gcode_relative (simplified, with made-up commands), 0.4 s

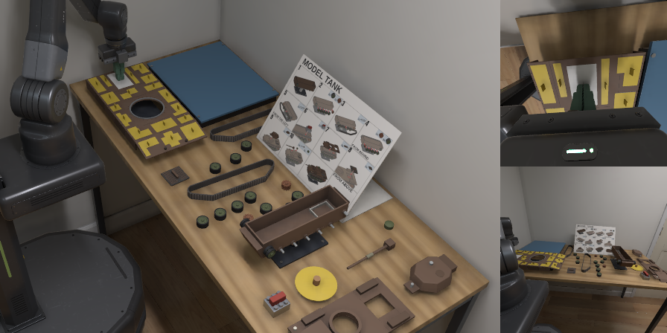R 381 214 876, 0 0 -100, 100 -1 0, 1. Base. Camera -302 -1422 2102, 44 58 -68, 82 -56 5

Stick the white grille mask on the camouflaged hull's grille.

G91 G1 X-0.8 Y0.0 Z-2.0 A0.0 B0.0 C0.0 S40.0
